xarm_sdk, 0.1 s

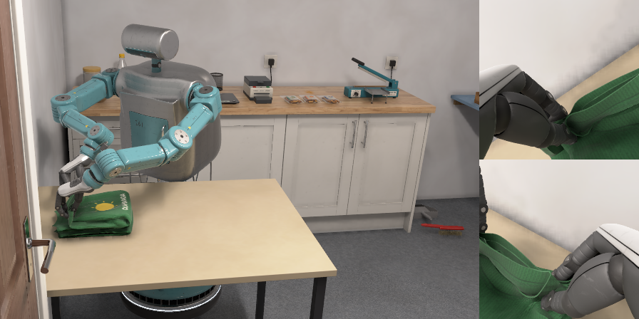R 612 71 79, 28 34 -90, 77 -63 0, 3, tips 12 32 126, 20 49 125, 5 51 126. L 709 160 79, -4 -21 -98, -70 70 -12, 1, tips 15 -39 126, 20 -54 126, 4 -54 126. Base. Camera 1765 1388 856, -81 -48 -35, -53 85 5
right.set_servo_cartesian([611.7, 70.5, 79.3, 180.0, -25.9, 50.6])
right.set_gripper_position(25)
right.move_thumb(12.2, 32.3, 125.6)
right.move_index(20.2, 49.1, 125.2)
right.move_middle(4.5, 50.9, 125.8)
left.set_servo_cartesian([708.7, 159.5, 79.4, -173.0, -9.9, -136.4])
left.set_gripper_position(5)
left.move_thumb(14.8, -38.5, 126.1)
left.move_index(20.2, -54.3, 126.3)
left.move_middle(4.3, -53.9, 126.3)
base.move(0.0, 0.0, 0.0)

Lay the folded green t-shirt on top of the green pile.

right.set_servo_cartesian([611.8, 70.5, 79.2, 179.9, -25.9, 50.6])
right.set_gripper_position(0)
right.move_thumb(15.2, 38.2, 122.6)
right.move_index(21.2, 56.1, 125.2)
right.move_middle(3.6, 60.0, 124.8)
left.set_servo_cartesian([708.8, 159.4, 79.3, -173.0, -9.9, -136.4])
left.set_gripper_position(0)
left.move_thumb(15.8, -40.5, 123.1)
left.move_index(21.2, -58.3, 125.3)
left.move_middle(4.3, -60.9, 125.3)
base.move(0.1, 0.0, 0.0)
